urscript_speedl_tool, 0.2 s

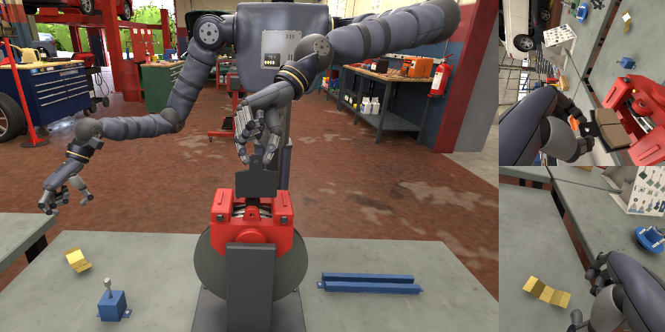R -469 431 666, 16 98 -14, -70 2 -71, 31, tips 16 15 108, 16 78 109, 6 43 74, -10 40 66, -21 39 59. L 15 193 482, 0 81 -59, 100 -1 -2, 11, tips 15 -28 124, 15 -63 126, 6 -45 63, -10 -43 56, -22 -42 51. Base. Camera 568, 1 40 92, 100 -2 0

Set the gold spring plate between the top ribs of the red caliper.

speedl(in_tool([-0.030, 0.083, 0.199, 0.01, -0.65, -0.12]), a=5) # right
rq_move(172) # right
set_thumb([0.000, 0.000, 0.000]) # right
set_index([0.000, 0.000, 0.000]) # right
set_middle([0.000, 0.000, 0.000]) # right
set_ring([0.000, 0.000, 0.000]) # right
set_little([0.000, 0.000, 0.000]) # right
speedl(in_tool([-0.003, -0.028, 0.001, 0.00, 0.00, 0.00]), a=5) # left
rq_move(255) # left
set_thumb([0.000, 0.000, 0.000]) # left
set_index([0.000, 0.000, 0.000]) # left
set_middle([0.000, 0.000, 0.000]) # left
set_ring([0.000, 0.000, 0.000]) # left
set_little([0.000, 0.000, 0.000]) # left
set_base([0.000, 0.000, 0.00])
